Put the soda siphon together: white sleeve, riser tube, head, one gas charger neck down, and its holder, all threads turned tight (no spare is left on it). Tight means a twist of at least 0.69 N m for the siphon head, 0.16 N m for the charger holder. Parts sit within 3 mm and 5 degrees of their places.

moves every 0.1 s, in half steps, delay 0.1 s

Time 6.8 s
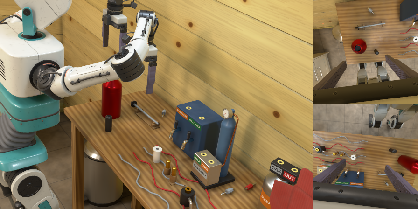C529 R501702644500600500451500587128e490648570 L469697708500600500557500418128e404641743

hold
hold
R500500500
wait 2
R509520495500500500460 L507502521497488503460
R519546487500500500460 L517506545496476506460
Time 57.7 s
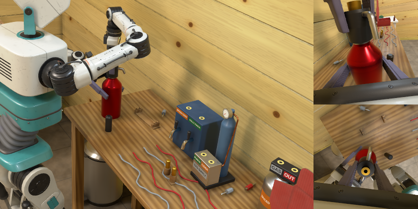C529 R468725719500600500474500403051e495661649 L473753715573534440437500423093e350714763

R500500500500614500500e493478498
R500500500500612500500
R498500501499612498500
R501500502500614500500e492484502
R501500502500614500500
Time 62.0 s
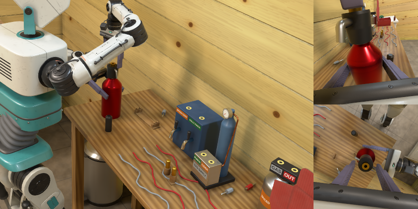C529 R468718719500600500414500552068e491650648 L473753715573534441437500422093e350714763

R500500500500388500500
R500500500500386500500e507516502
R500500500500386500500
R500500500500388500500
R500500500500388500500e505516503
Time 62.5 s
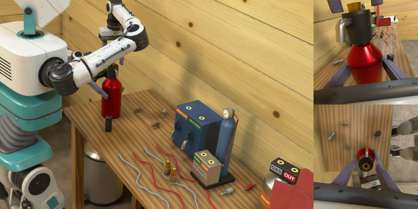C529 R468717719500600500413500451068e493655648 L473753715573534441437500422093e350714763

R500500500500386500500
R499500498500386500500e503512503
R500500500502388499500
R500500500502388499500
R500500500500386500500e501512504
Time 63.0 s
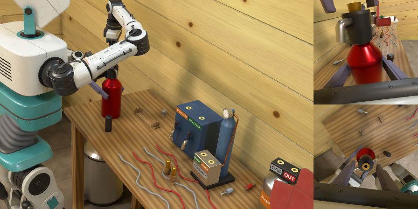C529 R468717719500600500511500401068e495661649 L473753715573534441437500422093e350714763

R500500500500386500500
R500500500500388500500
R500500500500388500500e502514506
R498500501500386500500
R500500500500386500500e501508502
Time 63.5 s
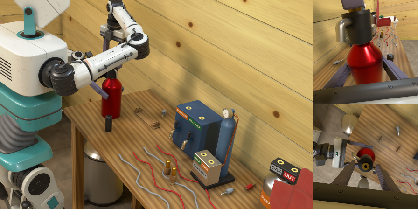C529 R468717719500600500587500451068e495664650 L473753715573534441437500422093e350714763

R500516500500402500500
R500538500500428500500
R500544500500454500500
R500530500500474500500
R500514500500488500468
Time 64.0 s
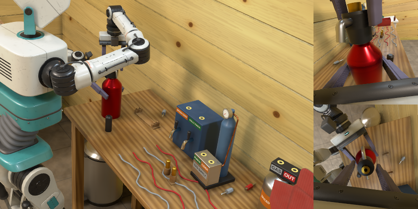C529 R468724719500600500598500519068e497669651 L473753715573534441437500422093e350714763

R500506500500496500500
hold
hold
hold
hold
R500500500500514500500
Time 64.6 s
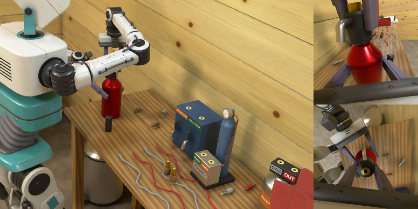C529 R468726719500600500597500522051e497670651 L473753715573534441437500422093e350714763

R500500500500542500500e501490496
R500500500500572500500
R500500500500596500500
R500500500500608500500
R500500500500612500500e499486496
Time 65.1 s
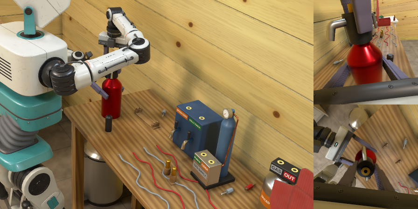C529 R468726719500600500593500464051e497669650 L473753715573534440437500423093e350714763

R500500500500614500500
R500500500500614500500
R500500500500614500500e497486499
R498500501500614500500
R498500501499612498500
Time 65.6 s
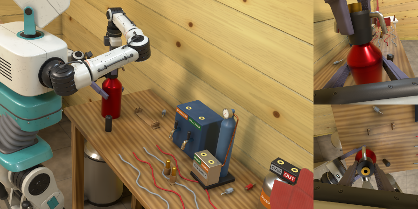C529 R468726719500600500504500400051e496665649 L473753715573534440437500423093e350714763

R498500501500612500500e496488501
R500500500500614500500
R500500500500614500500e496484499
R500500500500614500500
R498500501500614500500e494482500
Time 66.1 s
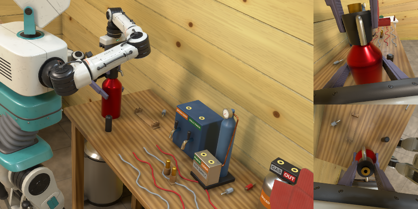C529 R468726719500600500415500447051e496662649 L473753715573534440437500423093e350714763

R500500500500612500500
R501500502500612500500
R501500502500600500500e494484500
R501500502500576500500
R500500500500558500500
